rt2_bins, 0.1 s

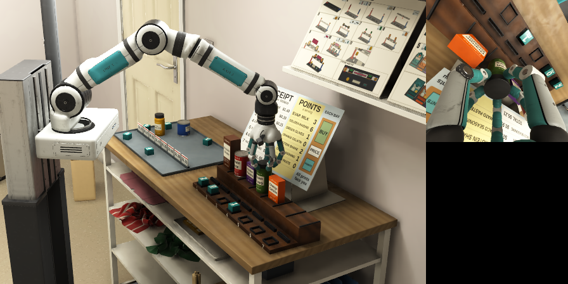R 717 12 168, 0 1 -100, -45 89 1, 45, tips 0 -30 146, 29 -9 146, 18 25 146, -18 25 146, -29 -9 146. Base. Camera 746 -1948 1003, -10 93 -36, 99 10 0

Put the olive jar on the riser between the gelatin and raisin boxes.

0 128 128 128 128 128 128 188 128 118 132 143 122 134 138 141 134 119 140 134 113 123 134 128 128 128
